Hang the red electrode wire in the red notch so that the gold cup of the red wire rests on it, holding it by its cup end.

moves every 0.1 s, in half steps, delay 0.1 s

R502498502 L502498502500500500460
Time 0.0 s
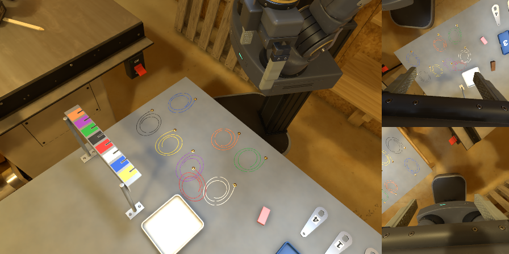C557 R505582432500600500483500598110e552530495 L536585341500600500517500402110e604532379

L500502502500496500460
L498510500500492500460
L492524496500482500460
L486536491500470500460
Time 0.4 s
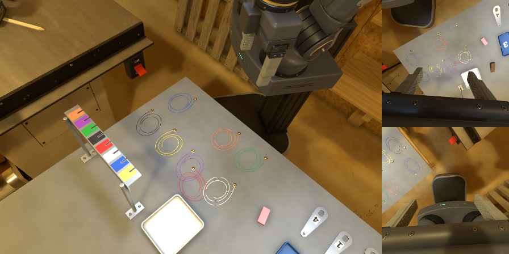C557 R505582432500600500483500598110e552530495 L535588340500600500524500403071e603532378

L478552489500458500460
L473566485498448500460
L471574483498442500472
L469576483500438502500
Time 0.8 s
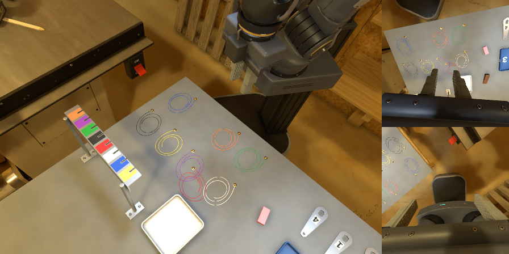C557 R505582432500600500483500598110e552530495 L529601337501600500556499417015e597532375

L467580480500436502500
L467580480500436502500
L467580480498436500500
L467580482498436500500
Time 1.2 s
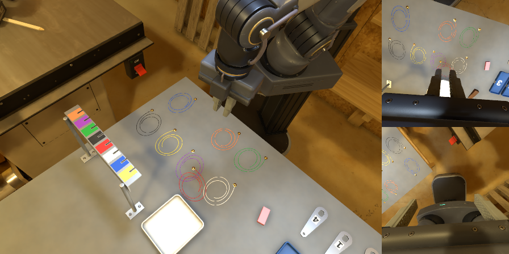C557 R505582432500600500483500598110e552530495 L522618332501600500587500450015e587534369

L469580483500436502500
L471582483500434502500
L475582485498434500500
L476584489498436500500
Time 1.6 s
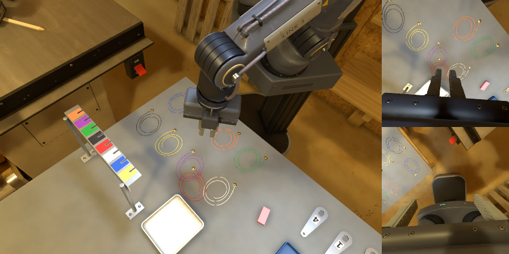C557 R505582432500600500483500598110e552530495 L515636328501600500600499495015e575539362

L480584489498438502500
L484586491500436502500
L488582493500442502500
L492578496500452502500
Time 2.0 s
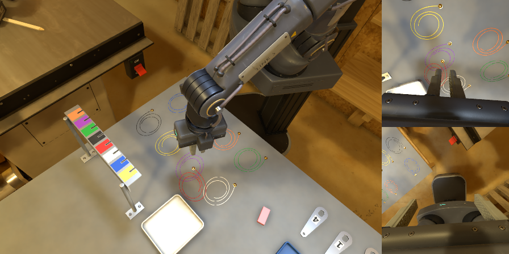C557 R505582432500600500483500598110e552530495 L512654326500600500592499539015e563546358

L496572498498466500500
L498562500498482500500
L498548502
L500532502
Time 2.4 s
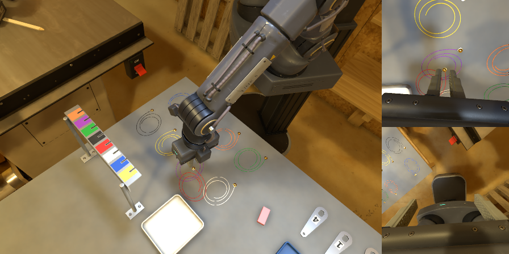C557 R505582432500600500483500598110e552530495 L510667326500600500585500553015e556552355

L502516502
hold
hold
hold
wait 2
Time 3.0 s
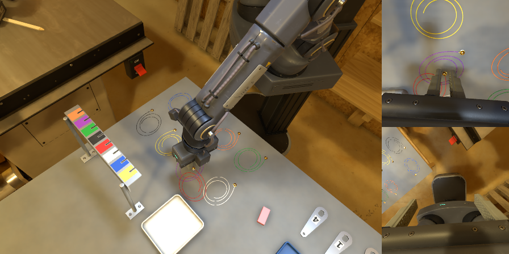C557 R505582432500600500483500598110e552530495 L511670326500600500585500553015e555553354

L502496504
hold
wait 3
L500502500502500502500
L500506500
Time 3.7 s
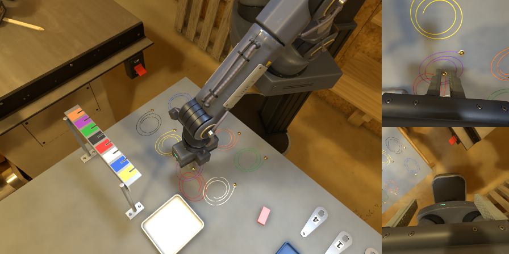C557 R505582432500600500483500598110e552530495 L510670326500600500585500553015e555553354

L500510500
L500510502
L502508502
hold
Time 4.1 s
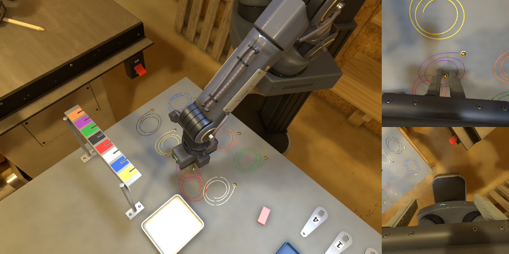C557 R505582432500600500483500598110e552530495 L510672325499600501585500553015e554554353

L502500502
L500500502
L500502502
L500502502
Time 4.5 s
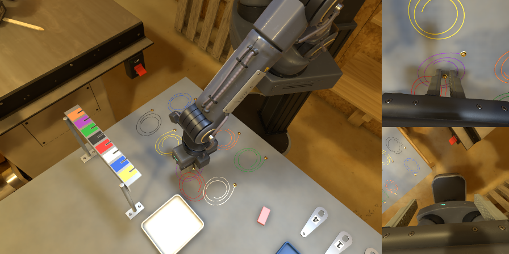C557 R505582433500600500483500598110e552530495 L510673326500600501585500553015e554554353

L502498502
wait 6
L500500502500498500497
hold
L500500502500500500500
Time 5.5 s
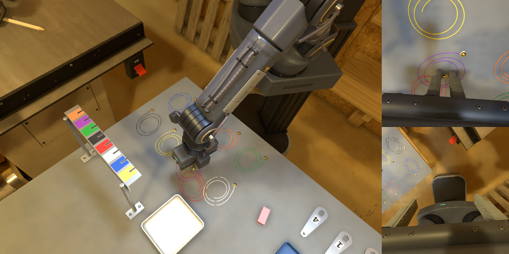C557 R505582432500600500483500598110e552530495 L510673325500600501584500554015e554554353

L500500502500502500496
hold
L502500502500500500497
hold
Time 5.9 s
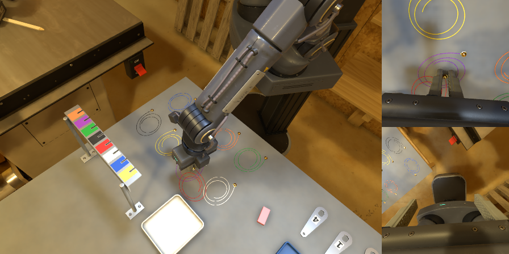C557 R505582432500600500483500598110e552530495 L510673325500600501585500553009e553554353

hold
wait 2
L502488502
L500470502
L498444502498506502500
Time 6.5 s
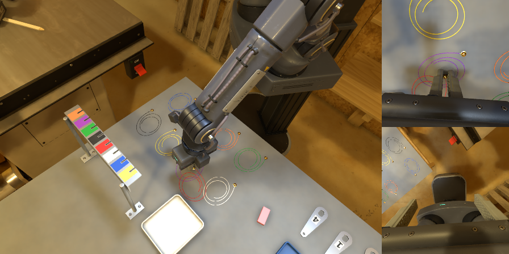C557 R505582432501600500483500598110e552530495 L510670325500600501585500553009e555553354

L498422502496516504500
L498402502490540506500
L498392504484562509500
L498394504478574509500
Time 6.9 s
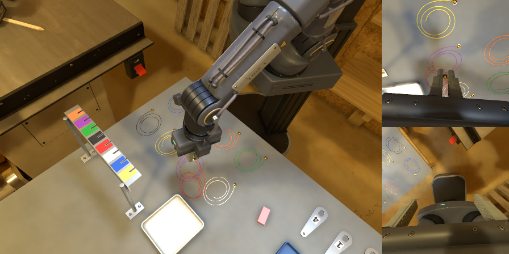C557 R505582432501600500483500598110e552530495 L509652326495600495595507529009e565544360

L500400502474580507500
L498406500470582505500
L500408500468580501500
L498406500466578498500
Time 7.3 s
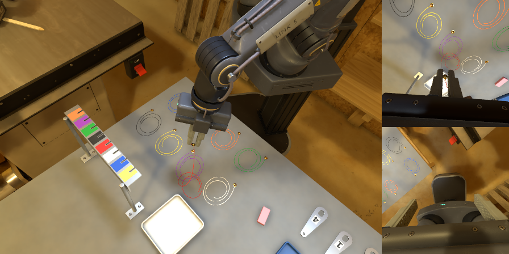C557 R505582432501600500483500598110e552530495 L509632325484597480595510471009e580536367

L498404500462578496500
L498406498460576492500
L498406498460576490500
L496402498457574486500
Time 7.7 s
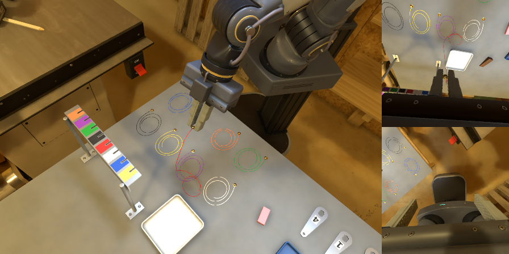C557 R505582432501600500483500598110e552530495 L508612325473590467565492424009e592533373

L496402498455572484500
L492404498453570482500
L490406498451568480500
L488404499447566476500
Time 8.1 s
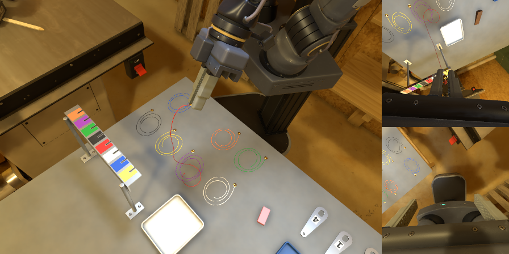C557 R505582432501600500483500598110e552530495 L507593324463581454518458411009e601532376

L484404499445564473500
L478404501445562471500
L474406501443558471500
L464412504441554469500
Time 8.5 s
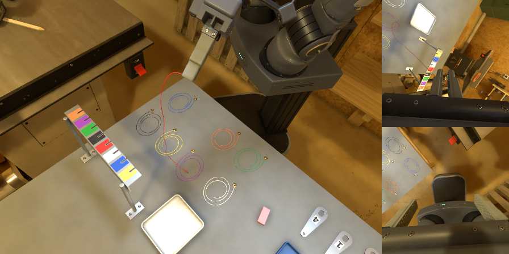C557 R505582432500600500483500598110e552530495 L502573323454568443470428438009e604532377

L452420506439552467500
L433444511440550463500
L421476512438546463500
L421514510436542461500
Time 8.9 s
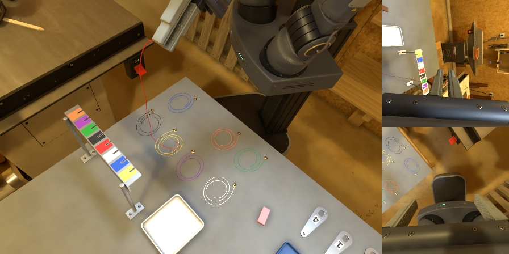C557 R505582432500600500483500598110e552530495 L489561325448554434437424488009e597532375

L432546505434540461500
L448568504434536459500
L458580500432534457500
L466584498432530455500
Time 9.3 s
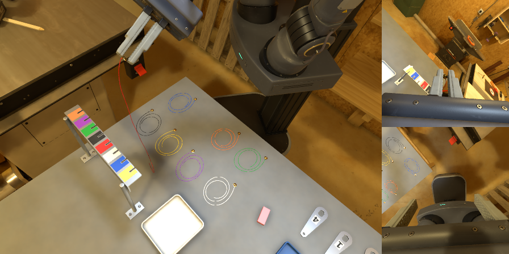C557 R505582432500600500483500598110e552530495 L476574325443536427421453539009e586533372

L472588497432526457500
L476602495436520459500
L476610493446516463500e407534472
L480608491465510476500
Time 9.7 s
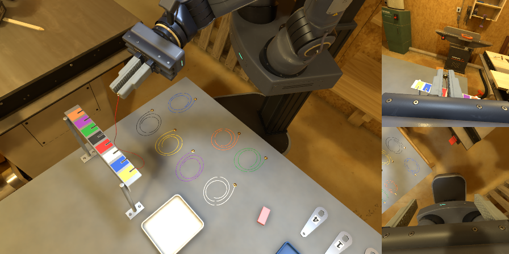C557 R505582433500600500483500598110e552530495 L471595324440520423421500562009e570537368

L484602491482506491500
L490586494
L494568496498500500500
L498544496
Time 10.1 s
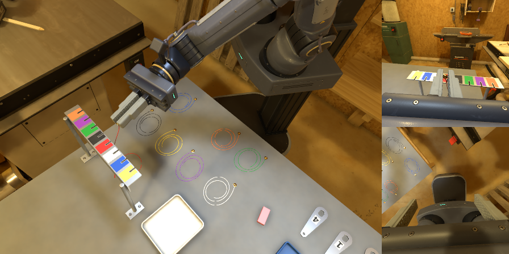C557 R505582432500600500483500598110e552530495 L468614322438517423423509563009e556546363

L498526498
L500512500
hold
L502498502
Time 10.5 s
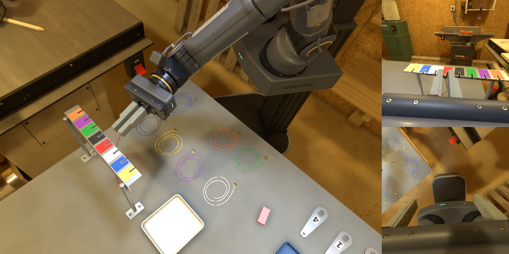C557 R505582432500600500483500598110e552530495 L467618321439517423423509563009e553548362

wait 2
L500498500
L498498498
L494500494
L492500492
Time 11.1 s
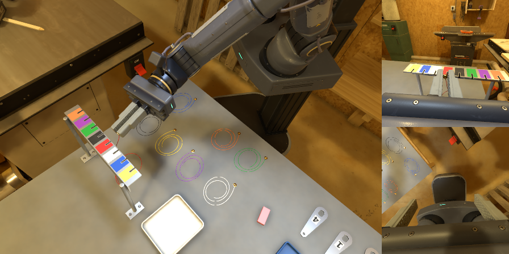C557 R505582432500600500483500598110e552530495 L466618320439517423423509563009e553548362

L490500490
L490500490502500500500
L488500489
L488498489
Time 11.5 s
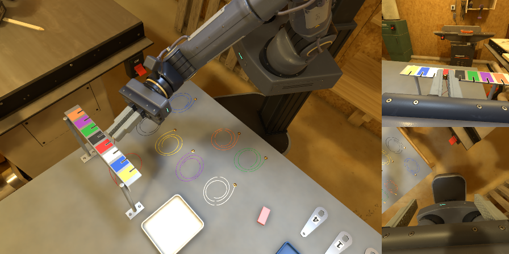C557 R505582432500600500483500598110e552530495 L464619318439518423423508563009e551549362

L490498490
L492498492
L492498494
L494500498
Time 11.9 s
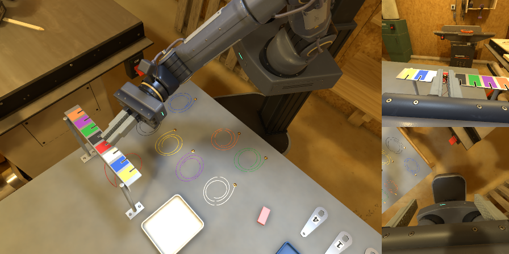C557 R505582432500600500483500598110e552530495 L462619315439518423423508563009e550550361

L498500500
L500500502
hold
hold
L502498502
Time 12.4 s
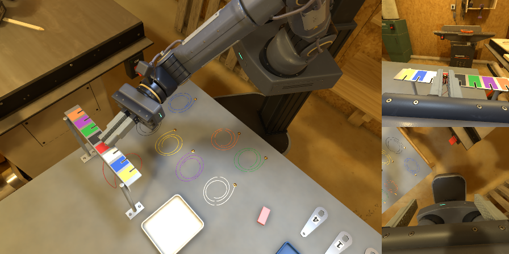C557 R505582432500600500483500598110e552530495 L461620315439518423423508563009e550551361

hold
L502498502500500500525
hold
hold
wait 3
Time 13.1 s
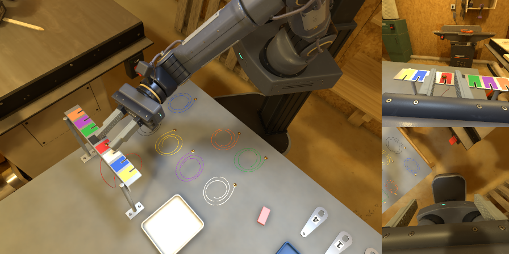C557 R505582432500600500483500598110e552530495 L461620315439518423423508563034e550551361

L504496504
L508492508
L515486519
L525478533
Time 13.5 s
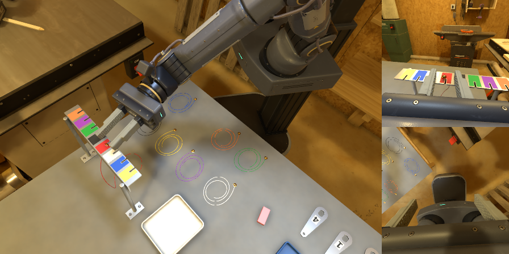C557 R505582432500600500483500598110e552530495 L462619316439518423423508563034e551550362

L536466548
L547456560
L553452566
L551454564
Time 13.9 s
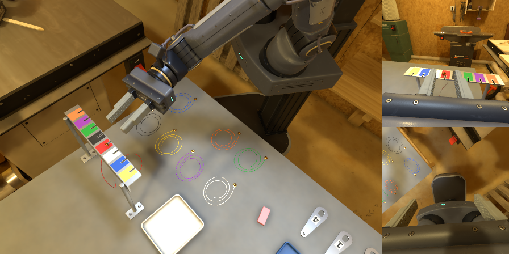C557 R505582432501600500483500598110e552530495 L470612326438518423423508563034e560542366

L544462552
L532472538
L521482525
L509490512
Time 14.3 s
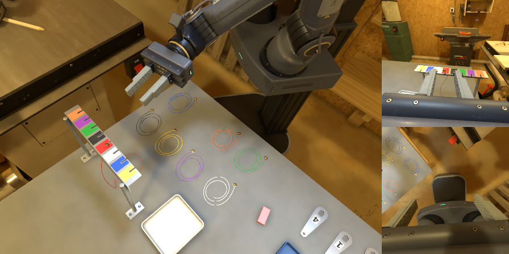C557 R505582433501600500483500598110e552530495 L478605336439518423423508563034e567538369

L504496506
hold
hold
hold
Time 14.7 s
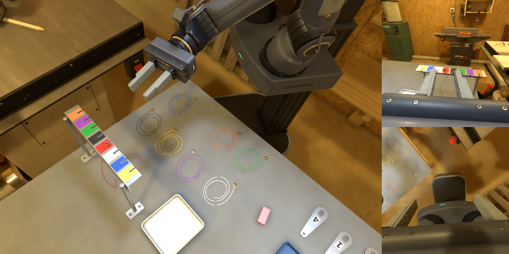C557 R505582432501600500483500598110e552530495 L478605337439518423423508563034e567538369

hold
hold
hold
hold
